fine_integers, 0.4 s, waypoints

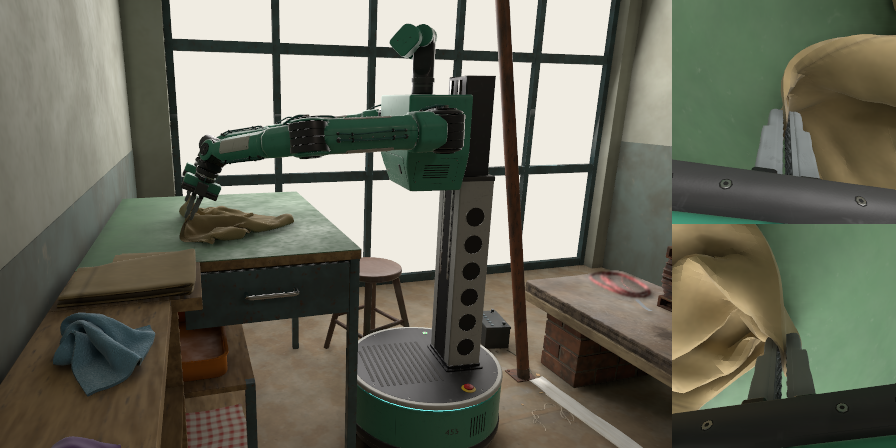R 838 -240 868, 43 3 -90, 90 10 43, 6. L 810 48 873, 42 3 -91, -90 -8 -42, 4. Base. Camera 642 1588 1225, -18 -95 -25, -98 18 1
83833,-24010,86755,18747,20775,4514,562,81009,4787,87273,-20663,18850,-4212,376,0,0,0

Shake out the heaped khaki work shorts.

83804,-24089,86702,18748,20774,4518,672,80991,4785,87292,-20661,18847,-4212,570,0,4,1
